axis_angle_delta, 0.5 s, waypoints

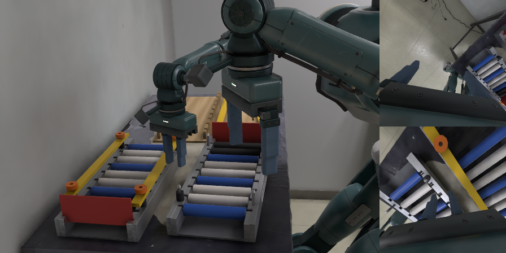R 517 91 131, 1 -1 -100, 82 -57 1, 27. L 355 460 309, -1 0 -100, 35 -93 0, 110. Base. Camera 394 1105 590, 8 -94 -35, -100 -6 -6

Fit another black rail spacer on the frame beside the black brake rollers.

right position: 0.0 -0.1 0.0; rotation: 0.96 0.02 -0.27 0.1
left position: 0.0 -0.1 0.1; rotation: 0.99 0.16 -0.05 0.1
base: 0.2 -3.0 -6.2
